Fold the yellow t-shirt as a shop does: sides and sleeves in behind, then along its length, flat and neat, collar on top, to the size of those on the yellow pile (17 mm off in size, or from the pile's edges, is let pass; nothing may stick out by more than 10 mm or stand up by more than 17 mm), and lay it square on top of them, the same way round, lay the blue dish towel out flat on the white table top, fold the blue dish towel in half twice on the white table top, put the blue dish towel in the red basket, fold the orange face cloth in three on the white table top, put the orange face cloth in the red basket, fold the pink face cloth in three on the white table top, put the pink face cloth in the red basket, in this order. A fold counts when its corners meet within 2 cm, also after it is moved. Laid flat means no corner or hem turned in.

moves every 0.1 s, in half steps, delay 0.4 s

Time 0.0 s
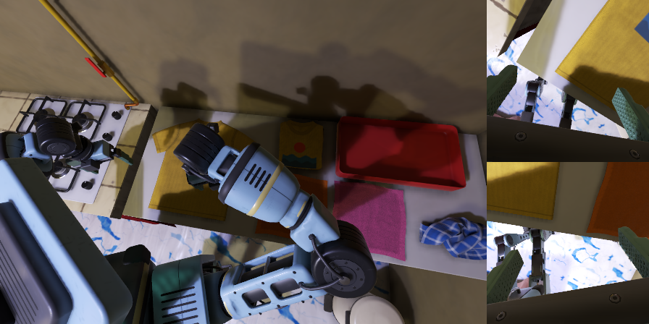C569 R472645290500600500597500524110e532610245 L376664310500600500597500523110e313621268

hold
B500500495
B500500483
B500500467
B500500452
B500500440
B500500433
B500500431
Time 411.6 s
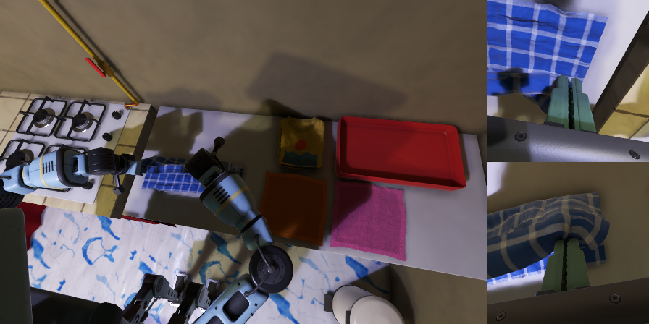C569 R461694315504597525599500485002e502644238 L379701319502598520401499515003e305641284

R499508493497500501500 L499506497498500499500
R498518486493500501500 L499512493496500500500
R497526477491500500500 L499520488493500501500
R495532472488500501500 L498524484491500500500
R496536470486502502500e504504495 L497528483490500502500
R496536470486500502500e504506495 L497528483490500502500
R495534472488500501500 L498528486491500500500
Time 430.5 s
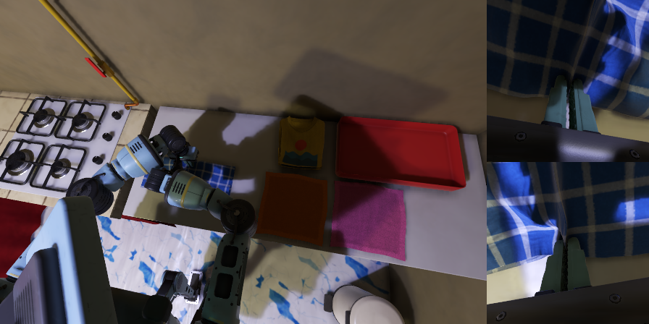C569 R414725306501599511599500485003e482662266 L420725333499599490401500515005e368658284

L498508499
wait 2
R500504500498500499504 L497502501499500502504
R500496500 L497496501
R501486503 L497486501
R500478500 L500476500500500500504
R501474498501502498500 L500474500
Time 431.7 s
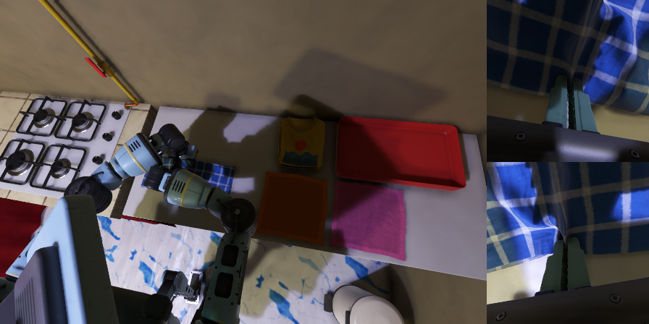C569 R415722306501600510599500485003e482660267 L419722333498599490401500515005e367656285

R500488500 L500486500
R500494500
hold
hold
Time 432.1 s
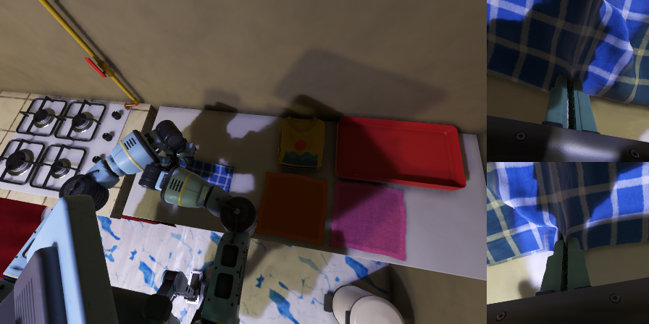C569 R415716306502599510599499484003e482658267 L419716333498599490401500515005e365654285

L500502500500502500500
hold
R500500500 L500500500
R500498500 L500498500
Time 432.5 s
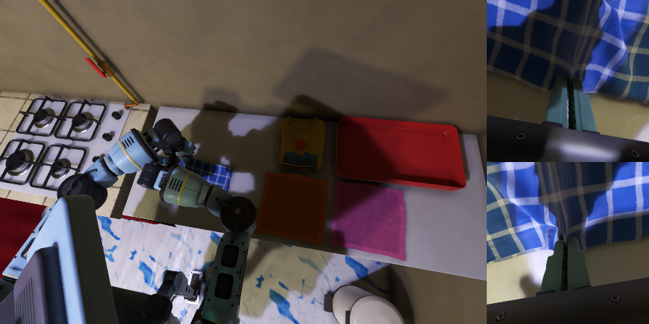C569 R415715306502599510599499484003e483657267 L419714333498599490401500515005e365653286

R500490500 L500490500
R500478500 L500480500
R500466500 L500466500
R500460500 L500458500
R500458500e500470504 L500454500
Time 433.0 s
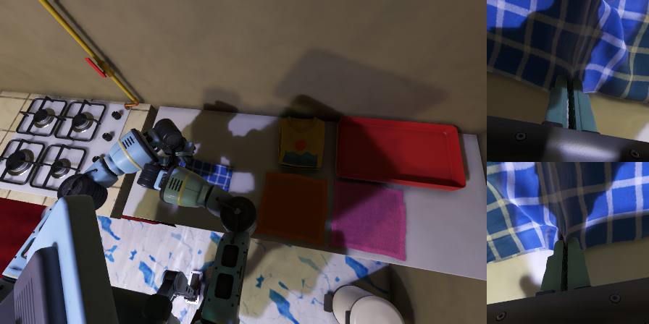C569 R415714306502599510599499484003e483657267 L419714333498599490401500516005e365653286

R500456500 L500456500
R500454500 L500456500
R500454500 L500456500
R500456500 L500456500e502470501
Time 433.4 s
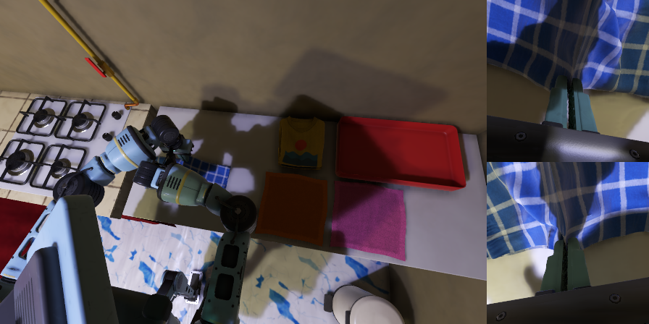C569 R415708306502599510599499484003e483654268 L419708333498599490401500516005e364650286

R500456500 L500454500
R500456500 L500454500
R500456500 L500456500
R500456500 L502456501
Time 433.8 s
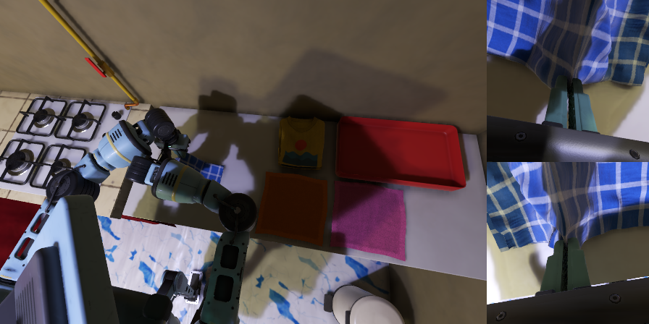C569 R415698306502599510599500484003e483648268 L419698333498599490401500516005e363645287

R500456500 L500456500
R500454500 L500456500
R500456500 L500456500
R500456500 L502456501
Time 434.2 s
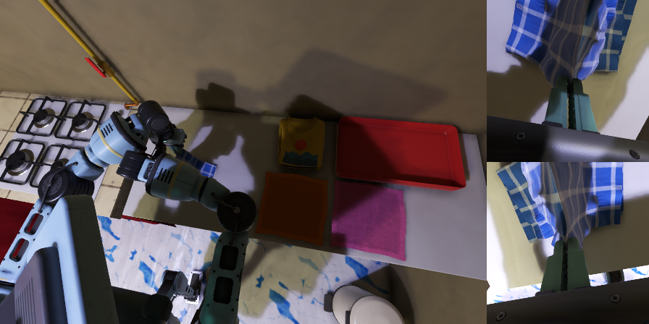C569 R415688306502599510599500484003e483643269 L419688333498599490401500516005e364639286

R500458500 L500456500
R500466500e496474498 L500466500
R500476500 L500476500
hold
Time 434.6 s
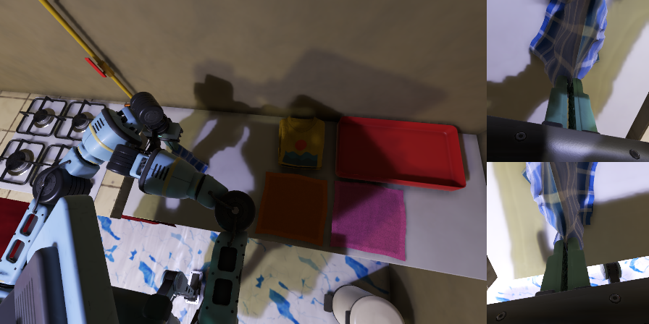C569 R415680306502599510599500484003e482638269 L419680333498599490401500516005e365634286

R500496500 L500498500
hold
hold
hold
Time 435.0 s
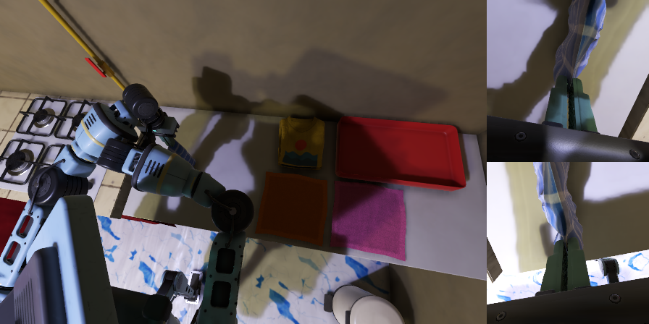C569 R415671306502599510599500484003e481634268 L419671333498599490401500516005e367630285

hold
hold
hold
hold
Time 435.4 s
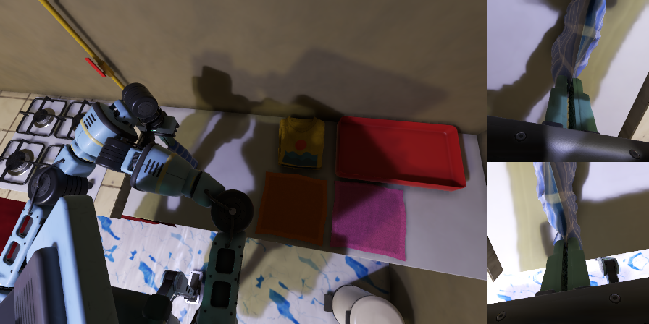C569 R415671306502599510599500484003e481633268 L419671333498599490401500516005e367630285

hold
hold
hold
hold
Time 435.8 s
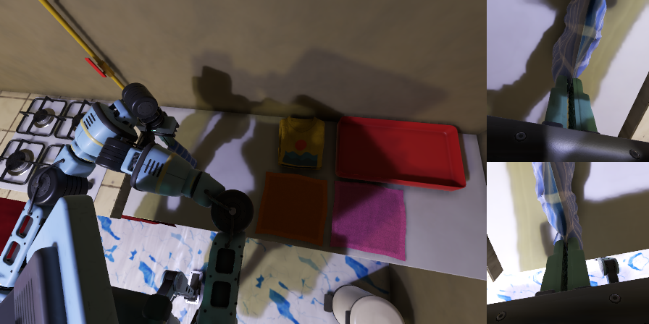C569 R415671306502599510599500484003e481633268 L419671333498599490401500516005e367630285

hold
hold
hold
hold
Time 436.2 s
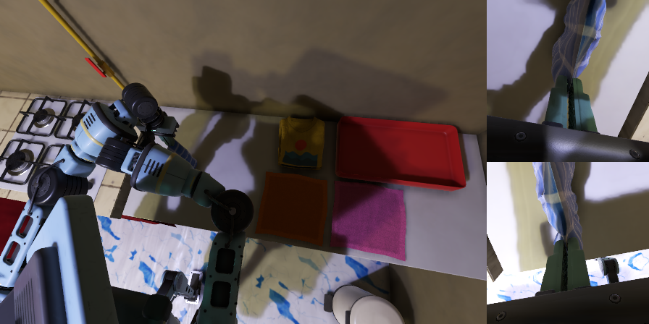C569 R415671306502599510599500484003e481633268 L419671333498599490401500516005e367630285

hold
R505498502501494498500 L499496502500492500500
R512496503499486497500 L497494503499484497500
R517494506499478497500 L494492504499478497500
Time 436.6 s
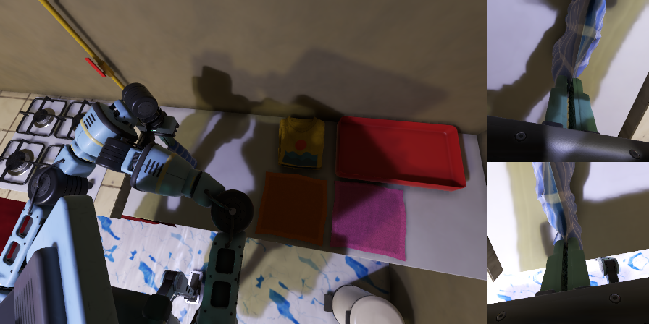C569 R415671306502599510599500484003e481633268 L419671333498599490401500516005e367630285

R521492507500474496500 L492494507500474496500
R523492508502472496500 L494494508502472496500
R522492510502472496500 L495494506502472496500
R521494512501472494500 L496494505500472496500e475494502
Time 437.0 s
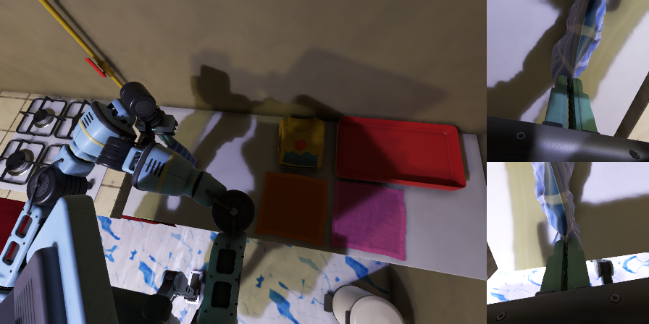C569 R416670306502599510599499489003e482633268 L419670333499599489401500511005e367630285

R522496514501474494500 L496496505501470494500
R522496514502474495500 L496496505502470495500
R522496514502472495500 L498496504502472495500
R523496517502472495500 L498496504502472495500
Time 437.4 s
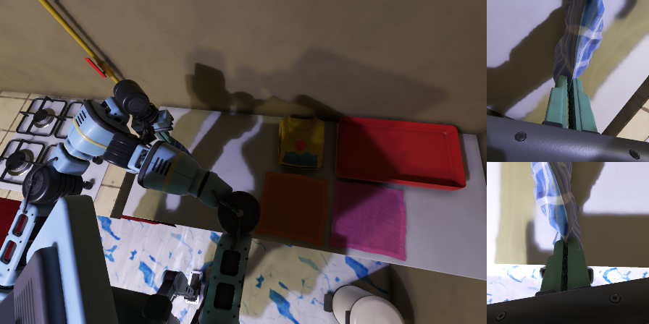C569 R421669308503599511599496512003e485633267 L418669335505599490401504488005e363630286

R523498517502472495500 L498498505502470495500
R521498516502472495500 L498498505502470495500
R521498516504472495500 L498498505502472495500
R520496518504474495500 L499498506502472495500
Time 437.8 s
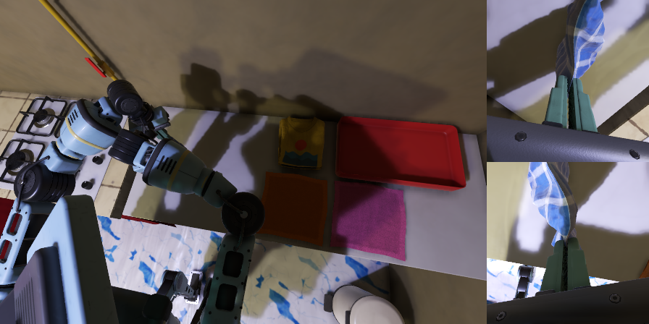C569 R426668311505599513594491532003e487632267 L417668336511599494406508467005e357629287

R520498520504474495500 L500498504502472495500
R520498520504472495500 L500498504504472495500e479494502
R520500520504472495500e513492495 L498500504504472495500
R520498520504474495500 L501498503504472495500
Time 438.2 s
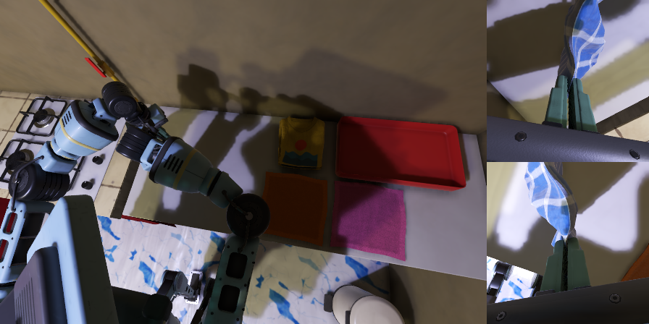C569 R430667315505598517585487551003e490632266 L416667337515599498416512448004e352630288

R519498522504474495500 L501498503504472495500
R519502522504474495500 L501500503504472495500
R519502522506472496500 L503502503504472495500
R516500523507472494500 L503500503506472496500
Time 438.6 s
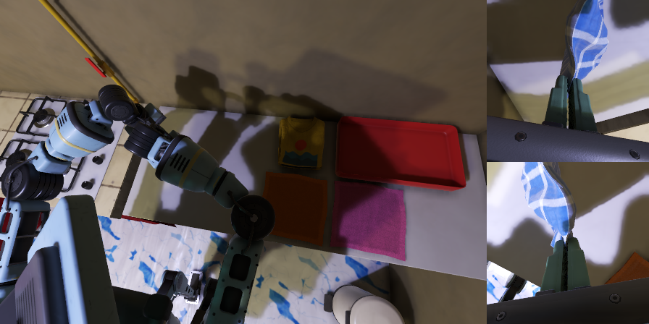C569 R434667318505598520574483565003e493631265 L416667338518598504427516433004e348630288

R518500523507474494500 L503500503506470496500
R515500524506474496500 L504500502508472497500
R515502524508474497500 L504502502508472497500
R515502524508474497500 L504502500509472495500
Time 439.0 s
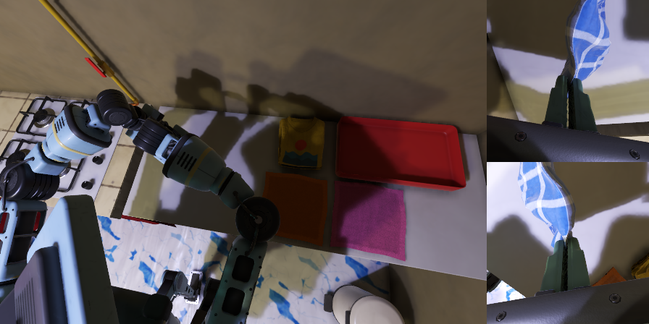C569 R439667324503597525557478579003e496631264 L417667338520597512446521419004e344630288

R514504522508474497500 L503504499509472495500
R513506519511474496500 L503508499509472495500e491490500
R513512515513476495500 L502512496511474496500e489492500
R510520507515482496500e524512491 L500518489513480495500
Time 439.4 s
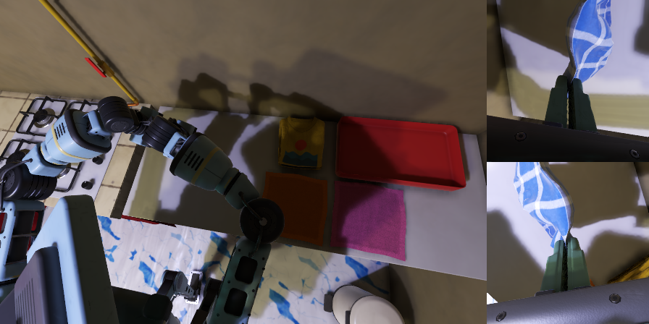C569 R442667329501595531540472587003e498632263 L418667339519596522465527410004e342630288

R506528496517488497500e527512488 L499526482517484497500
R499534482517494497500e531516485 L497534477517490497500
R496538470514498498500 L496540470514496498500
R494536464512500499500 L494538464512498497500
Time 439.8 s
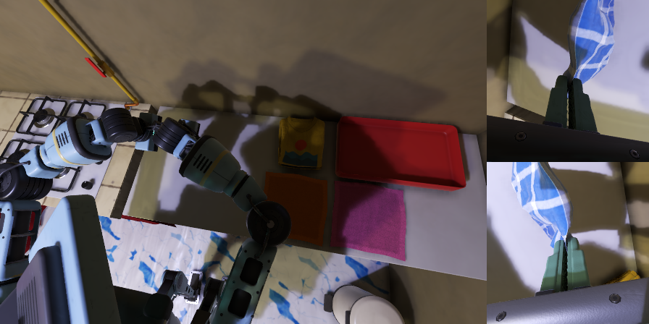C569 R445669333498593537525465590003e502635262 L418669338517593531482534408004e340629288

R494534464512502499500 L495534463512500497500
R494536464512502499500 L494536464510500498500
R495536463512500499500 L494536464509498500500
R495534463509500500500 L495536463509498500500
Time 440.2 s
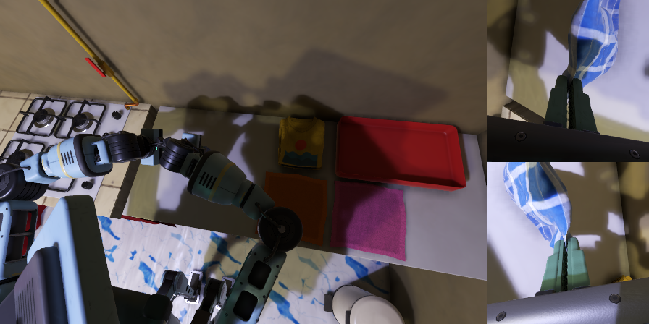C569 R445677328498587548518453586003e508638259 L417677333517588545491546412004e335631288

R495534463509502500500 L496534461512500499500
R493532462510502498500 L495534463510498498500
R493532462510500498500e507514494 L493534462509498500500
R495534463510500498500 L495534463509500500500
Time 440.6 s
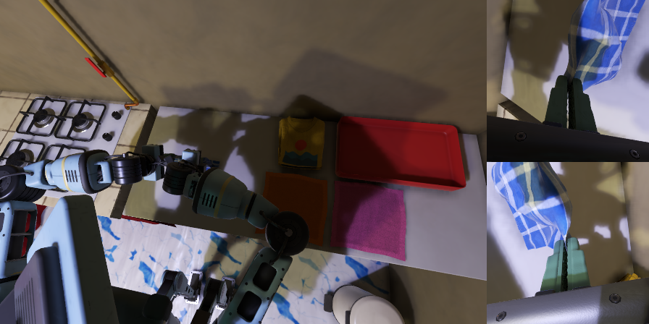C569 R444684320500583556519445582003e512643256 L416684325517584552492553416004e330634288

R495534463509502500500 L495534463509500500500
R493534462507502499500 L493534462510498498500
R493534462507500499500 L493534462510498498500
R494534460507500499500 L495534463507500499500
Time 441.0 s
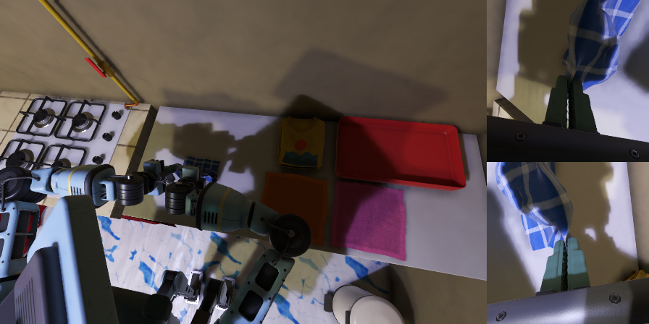C569 R442692312501579562518439577003e514647255 L415692316518579558494560420004e329638288

R496534461509502500500 L495534463507500499500
R493534462509502500500 L494536460507498499500e513520501
R493534462507500499500 L494536460507498499500
R493534462505500498500 L496534461506500501500
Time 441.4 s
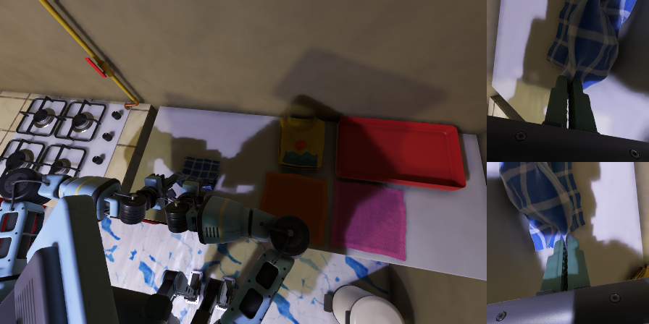C569 R441698305502575566519435574003e515652254 L414698309518575563495565424004e329643288

R496536461505500498500e491524500 L493534462504500500500
R494534460504500500500 L493534462504500500500
R493532462504500500500 L494534460505500498500
R494534460504502500500 L494534460505498498500
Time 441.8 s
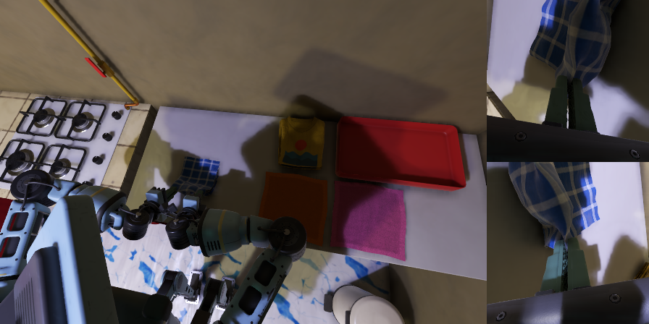C569 R440707296504571570518430569003e514659253 L412707300519571567496569428004e332648289

R494532460504502500500 L494534460504498500500
R493532457504500500500 L495532458504500500500e524528495
R493530457 L495528458
R496522465 L496522465502500501500
